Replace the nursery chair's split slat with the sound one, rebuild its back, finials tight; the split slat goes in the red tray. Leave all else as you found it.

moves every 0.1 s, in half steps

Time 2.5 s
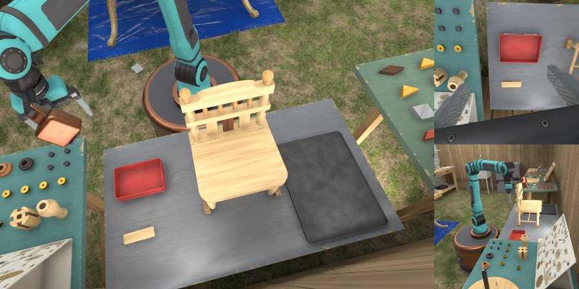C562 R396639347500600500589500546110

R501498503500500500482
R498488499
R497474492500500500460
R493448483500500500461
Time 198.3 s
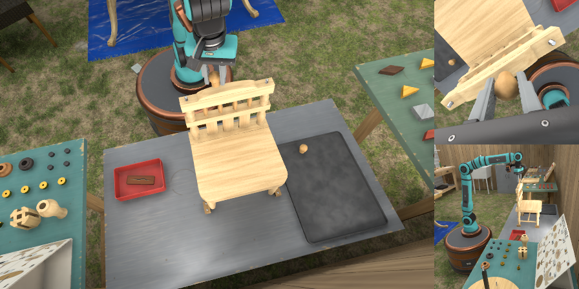C562 R492628367501600501401501512029

R377512479498486502500
R396520482
R429528487
R457528493
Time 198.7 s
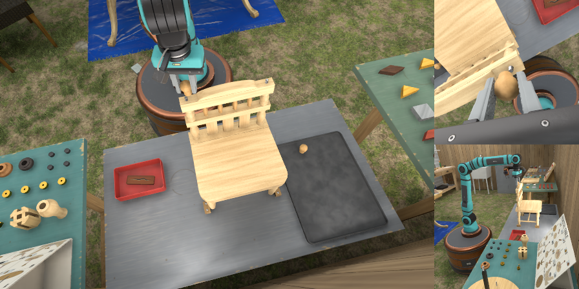C562 R475632363501600500400501508029

R482520499
hold
hold
hold
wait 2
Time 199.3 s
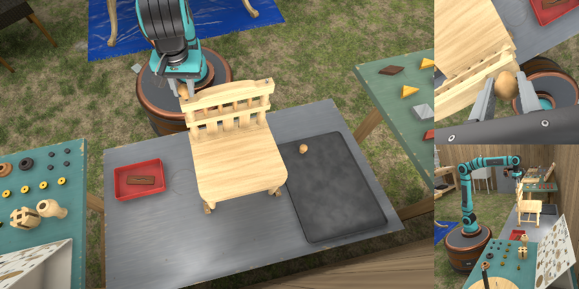C562 R474634363500600500400500508029

hold
R498500502
R498502502
R498506502
R498506502
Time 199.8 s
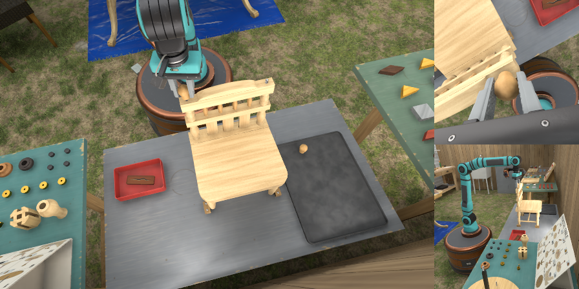C562 R474635363500600500400500508029

R498506502
R498506502
R498506502
R498508502
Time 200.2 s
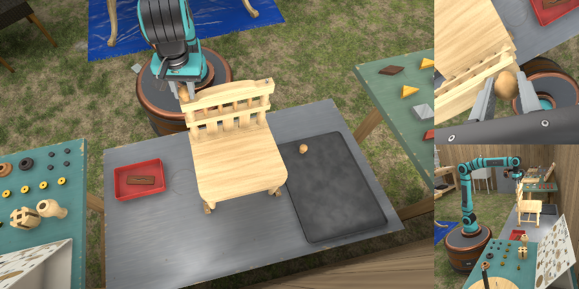C562 R474636363500600500400500508029

R498506502
R498508502
R498496502
hold
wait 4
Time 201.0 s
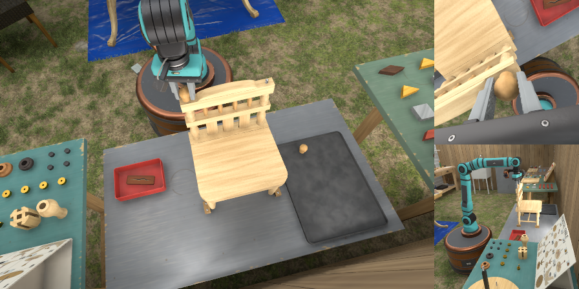C562 R474637363500600500400500508029

R496496502500546500500
R498496502500592500500
R498496502500630500500
R497498503500640500500
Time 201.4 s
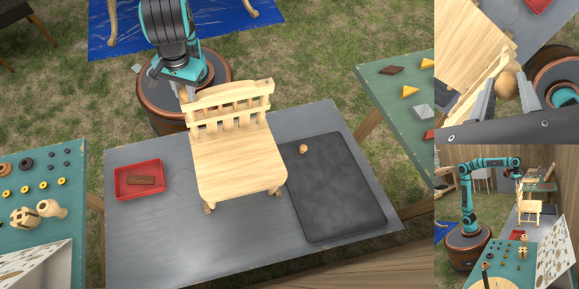C562 R474637363500600500412500548029

R497498504500640500500
R497498503500634500500
R498498503500608500500
R499498502500578500500
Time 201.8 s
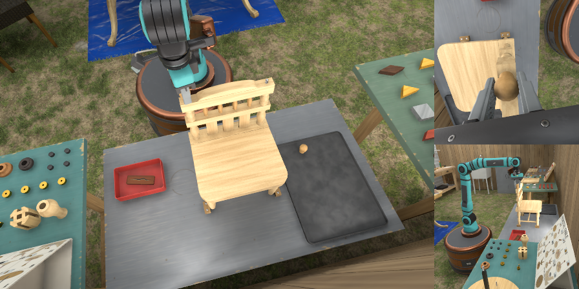C562 R474637363500600500472500596029

R499498502501556498500
R498498502500546498500
R498498502500546500500
R498498502500548500500
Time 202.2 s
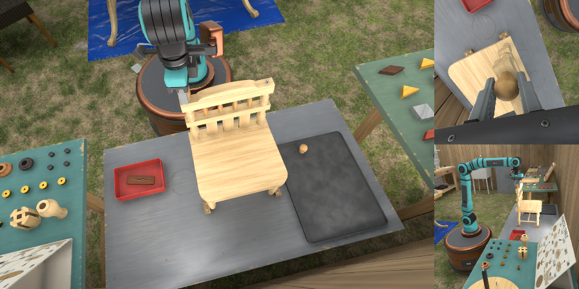C562 R474637363500600500504500600029

R498498502500574500500
R498498502500602500500
R498498502500628500500
R498498501500636500500
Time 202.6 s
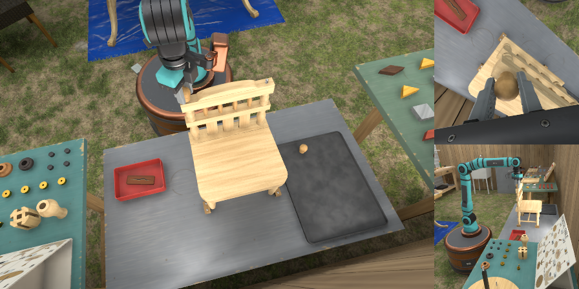C562 R474637363500600500554500584029

R498498501497640499500
R499498501497640500500
R497498501498640499500
R497498501500640500500
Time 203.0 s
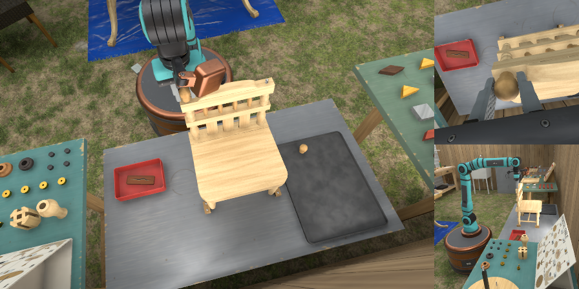C562 R474637363500600500599500516029

R498498502500638500500
R498498500500638502500
R498498501498638501500
R498498501498640501500
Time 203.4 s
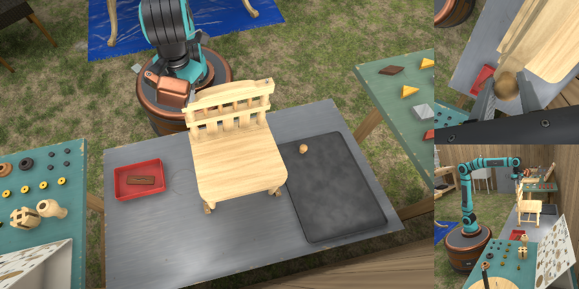C562 R474637363500600501578500438029

R497498500498640501500
R497498500500640500500
R497498501500640500500
R498498501500640500500
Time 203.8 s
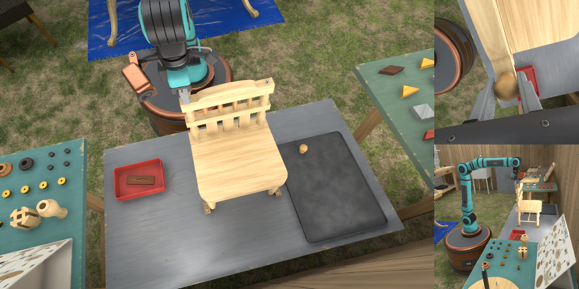C562 R474637363501600500506500400029

R496498502500640502500
R496498503500638502500
R496498501500638500500
R497498502500634500500
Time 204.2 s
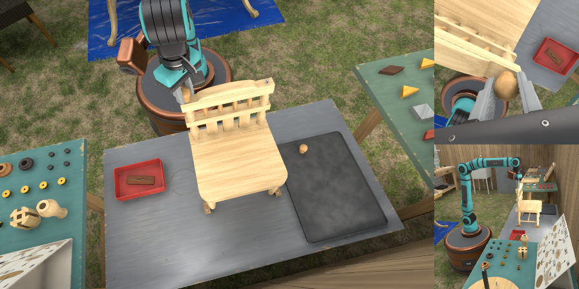C562 R474637363500600500430500428029

R497498503500598500500
R496498502502554501500
hold
hold
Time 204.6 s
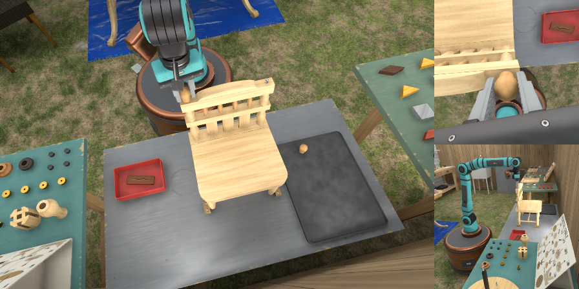C562 R474637363500600500406500465029

hold
R499498504500500500500
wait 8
R499498504500500500510
hold
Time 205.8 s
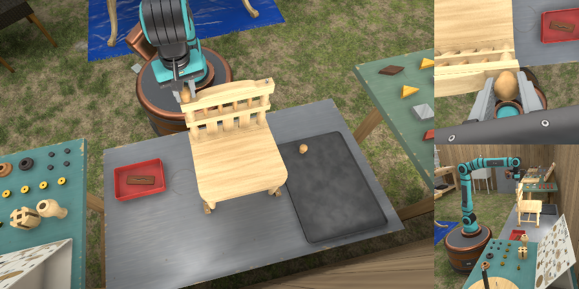C562 R474637363500600500406500466039

hold
hold
R497496501500478500500
R497496501500442500500
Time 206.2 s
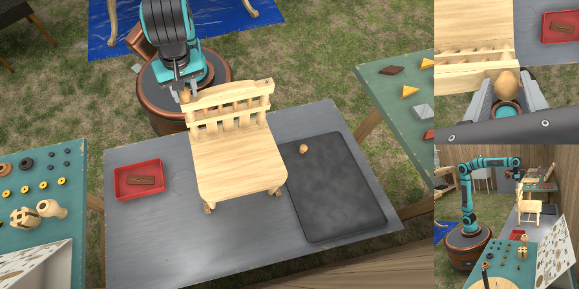C562 R474637363500600500408500460039

R497498501500408500500
R497498501498384499500
R499498502498370499500
R497496503499364499500
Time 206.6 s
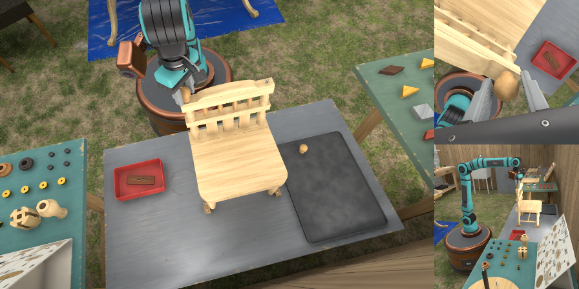C562 R474637363500600500455500411039

R499498503500360500500
R499498503500360500500
R498498502500360500500
R498496502498362500500
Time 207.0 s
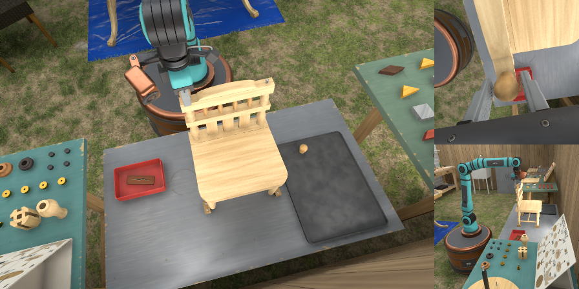C562 R474638363500600501536501407039

R497496503498362499500
R498496504498362499500
R497498503500360500500
R498498501500360500500
